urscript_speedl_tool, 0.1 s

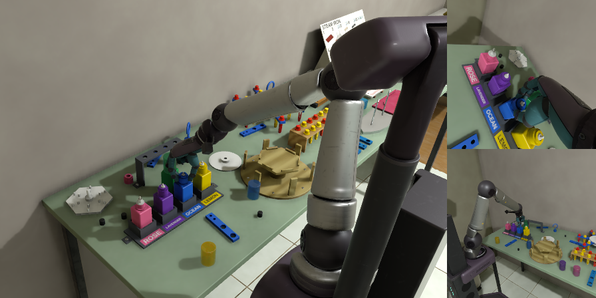R -76 769 985, 0 100 -1, -98 1 18, 22, tips 14 27 124, 25 64 125, 6 65 125, -10 40 58, -21 40 52. Base. Camera 880, 3 56 83, 100 -5 0

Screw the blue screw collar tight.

speedl(in_tool([0.002, 0.003, -0.004, 0.00, 0.00, 0.11]), a=5)
rq_move(235)
set_thumb([0.000, 0.000, 0.000])
set_index([0.000, 0.000, 0.000])
set_middle([0.000, 0.000, 0.000])
set_ring([0.000, 0.000, 0.000])
set_little([0.000, 0.000, 0.000])
set_base([0.000, 0.000, 0.00])
